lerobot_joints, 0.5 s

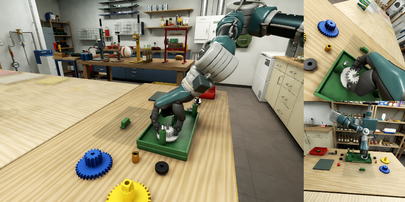R joints 108 37 -118 125 53 -69 98, 492 -48 42, 0 0 -100, 100 0 0, 29, tips 15 23 124, 24 67 125, 6 68 125, -10 43 56, -22 42 50. Torso joints 654. Base. Camera 383 331 290, 35 -86 -37, -93 -38 -1
{"j1.pos": 108.3, "j2.pos": 36.8, "j3.pos": -117.7, "j4.pos": 124.5, "j5.pos": 53.2, "j6.pos": -69.2, "j7.pos": 98.5, "grip.pos": 30, "thumb_x.pos": 14.6, "thumb_y.pos": 23.1, "thumb_z.pos": 124.3, "index_x.pos": 23.9, "index_y.pos": 66.6, "index_z.pos": 125.3, "middle_x.pos": 5.9, "middle_y.pos": 67.9, "middle_z.pos": 125.0, "ring_x.pos": -10.3, "ring_y.pos": 42.6, "ring_z.pos": 56.1, "little_x.pos": -21.9, "little_y.pos": 41.6, "little_z.pos": 50.5, "t1.pos": 654.5, "forward.pos": 0.0, "left.pos": 0.0, "turn_left.pos": 0.0}

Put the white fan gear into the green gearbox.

{"j1.pos": 107.5, "j2.pos": 36.7, "j3.pos": -117.7, "j4.pos": 124.4, "j5.pos": 52.4, "j6.pos": -69.2, "j7.pos": 98.8, "grip.pos": 15, "thumb_x.pos": 15.1, "thumb_y.pos": 27.1, "thumb_z.pos": 123.3, "index_x.pos": 23.4, "index_y.pos": 63.6, "index_z.pos": 124.8, "middle_x.pos": 5.9, "middle_y.pos": 65.9, "middle_z.pos": 124.5, "ring_x.pos": -10.7, "ring_y.pos": 42.0, "ring_z.pos": 55.9, "little_x.pos": -21.1, "little_y.pos": 40.8, "little_z.pos": 51.1, "t1.pos": 654.4, "forward.pos": 0.0, "left.pos": 0.0, "turn_left.pos": 0.0}
